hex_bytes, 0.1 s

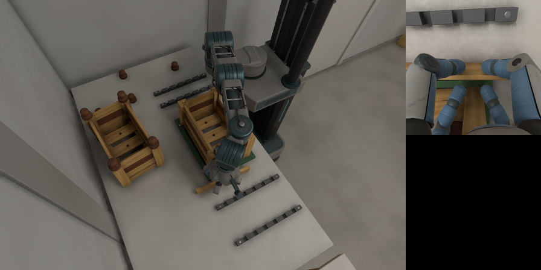R 73 928 362, -4 99 9, -94 -7 33, 40, tips 0 -29 158, 29 0 157, 0 29 158, -30 0 158. Base. Camera 979, 1 86 51, 100 -1 0

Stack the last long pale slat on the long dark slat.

8077F7846800800800C0C800800800800800800800800800800800800800800800
